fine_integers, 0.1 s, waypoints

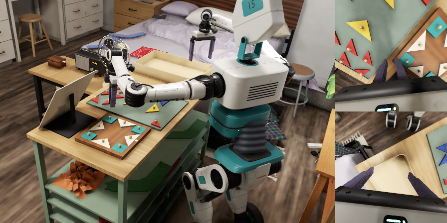R 544 -70 962, 0 0 -100, 0 100 0, 128. L 379 550 851, 0 7 -100, -99 12 0, 27. Base. Camera -965 1003 1687, 74 -43 -52, -46 -89 8
54393,-6991,96156,5,31404,-11,12800,37896,55036,85136,-20474,23171,741,2711,0,0,0

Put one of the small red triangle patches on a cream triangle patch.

54406,-6911,96120,5,31412,3,12800,49025,56358,84354,-20169,23384,735,2711,7,32,4
